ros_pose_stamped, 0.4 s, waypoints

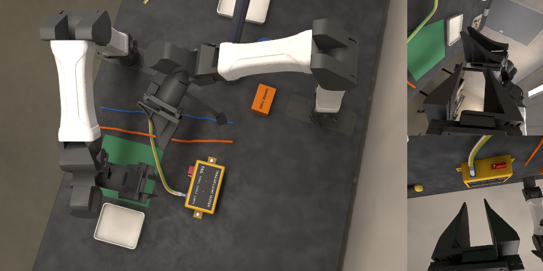R 407 -71 120, -6 83 -56, -99 -10 -4, 32. L 303 -73 189, 92 -22 -32, 35 8 93, 44. Camera 393 61 968, -17 -7 -98, -31 95 -1
right_pose: {position: {x: 0.4070, y: -0.0708, z: 0.1203}, orientation: {x: -0.660, y: 0.586, z: 0.337, w: 0.327}}
right_gripper: {position: 0.0320}
left_pose: {position: {x: 0.3034, y: -0.0727, z: 0.1888}, orientation: {x: 0.597, y: 0.553, z: 0.322, w: 0.485}}
left_gripper: {position: 0.0441}

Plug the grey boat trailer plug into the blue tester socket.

right_pose: {position: {x: 0.4036, y: -0.0720, z: 0.1197}, orientation: {x: -0.659, y: 0.589, z: 0.341, w: 0.321}}
left_pose: {position: {x: 0.3034, y: -0.0727, z: 0.1888}, orientation: {x: 0.597, y: 0.553, z: 0.322, w: 0.484}}
left_gripper: {position: 0.0438}
